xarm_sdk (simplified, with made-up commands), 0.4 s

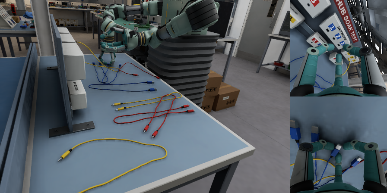R 458 -136 1, 0 -1 -100, -94 35 0, 26, tips 0 -21 133, 18 10 133, -18 10 133. L 571 199 216, 99 -14 -10, 10 -1 100, 26, tips 0 21 146, 18 -11 146, -18 -10 146. Base. Camera 766 1017 384, -41 -79 -46, -90 42 8
right.set_servo_cartesian([458.2, -135.5, 1.1, 179.9, -0.4, -110.4])
right.set_gripper_position(153)
right.move_thumb(0.0, -20.7, 132.6)
right.move_index(18.1, 10.1, 132.8)
right.move_middle(-18.5, 10.0, 132.9)
left.set_servo_cartesian([570.8, 199.1, 215.7, 95.7, 0.1, 82.0])
left.set_gripper_position(157)
left.move_thumb(0.0, 21.1, 146.3)
left.move_index(18.5, -10.9, 146.2)
left.move_middle(-18.0, -10.3, 146.4)
base.move(0.0, 0.0, 0.0)

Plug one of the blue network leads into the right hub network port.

right.set_servo_cartesian([458.3, -136.0, -0.3, 179.9, -0.4, -110.4])
right.set_gripper_position(85)
right.move_thumb(0.0, -15.7, 132.6)
right.move_index(13.1, 8.1, 132.8)
right.move_middle(-13.5, 8.0, 132.9)
left.set_servo_cartesian([570.9, 199.0, 215.7, 95.7, 0.2, 82.0])
left.move_thumb(0.0, 21.7, 146.2)
left.move_index(18.6, -10.9, 146.2)
left.move_middle(-18.1, -10.4, 146.4)
